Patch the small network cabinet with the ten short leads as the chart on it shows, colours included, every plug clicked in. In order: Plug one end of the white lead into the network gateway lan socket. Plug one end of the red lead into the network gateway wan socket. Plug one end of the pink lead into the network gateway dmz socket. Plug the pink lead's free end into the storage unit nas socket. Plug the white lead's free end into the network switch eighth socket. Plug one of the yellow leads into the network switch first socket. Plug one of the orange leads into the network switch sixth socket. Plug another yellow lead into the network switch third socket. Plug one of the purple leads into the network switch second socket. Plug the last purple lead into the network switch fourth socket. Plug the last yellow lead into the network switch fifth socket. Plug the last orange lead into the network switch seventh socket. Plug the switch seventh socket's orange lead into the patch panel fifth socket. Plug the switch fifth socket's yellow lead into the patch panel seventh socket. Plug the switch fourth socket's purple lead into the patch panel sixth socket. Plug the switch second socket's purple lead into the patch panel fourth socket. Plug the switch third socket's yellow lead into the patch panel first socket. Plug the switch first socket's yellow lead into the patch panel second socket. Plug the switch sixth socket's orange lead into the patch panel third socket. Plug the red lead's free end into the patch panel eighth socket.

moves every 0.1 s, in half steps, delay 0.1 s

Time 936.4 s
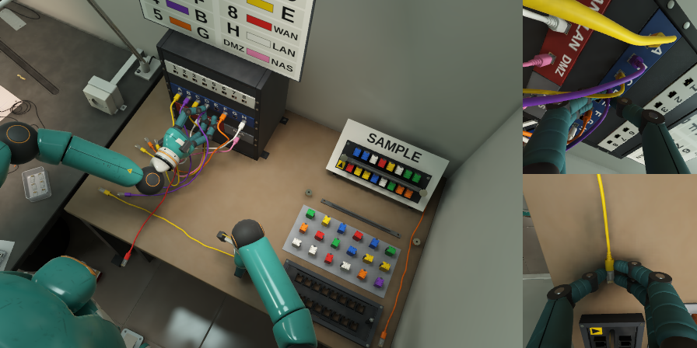C565 R504789320500600500545500589008t500488644i512513645m488513645e529716251 L475742409553496585449419528011t500506645i512487643m488467646e378709365

L504496525
hold
hold
hold
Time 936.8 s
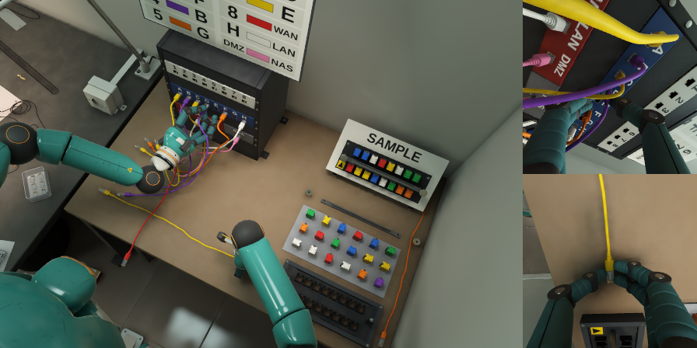C565 R504789320500600500545500589008t500488644i512513645m488512645e529716251 L475742409553496585449419528011t500505644i512487642m488467646e378709365

L502498521
hold
R502504504
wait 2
L501498524
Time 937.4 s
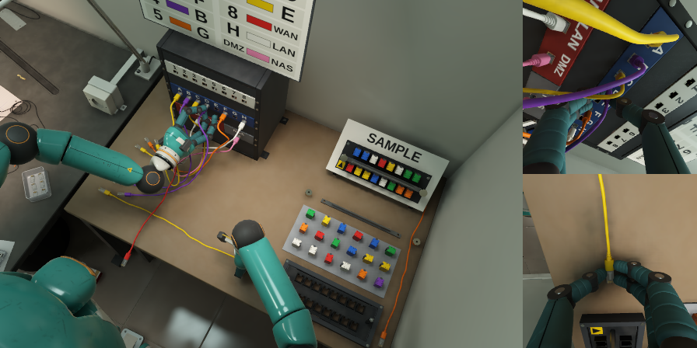C565 R504789320500600500545500589008t500487644i512513645m488512645e529716251 L475742410553496585449419528011t500505644i512487642m488467646e378709365

L501498527
L501498531
L504498534
L505496536
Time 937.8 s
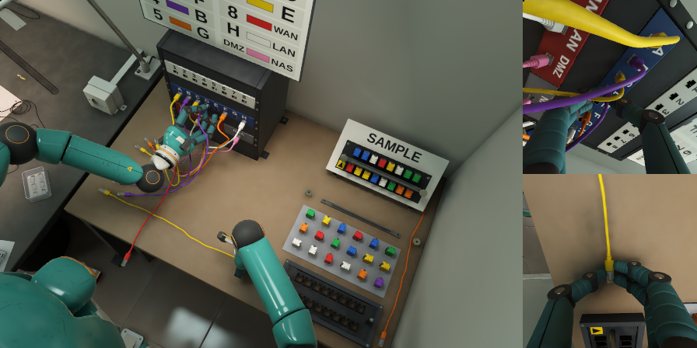C565 R504789320500600500545500589008t500487644i512513645m488512645e529717251 L475742410553496584449419528011t500505644i512487642m488467646e378709365

L503500537
L502498538
L502498538
L502498538
L502498533
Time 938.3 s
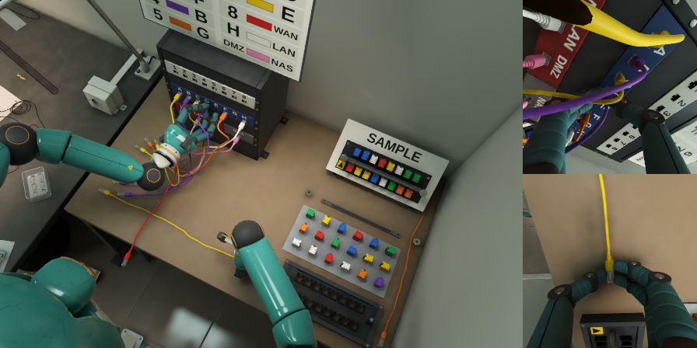C565 R504789320500600500545500589008t500488644i512513645m488512645e529717251 L476742411554496584449419528010t500504643i512487641m488467646e378709365

L499500516e506494499
L499502498
L499502494
L497502490
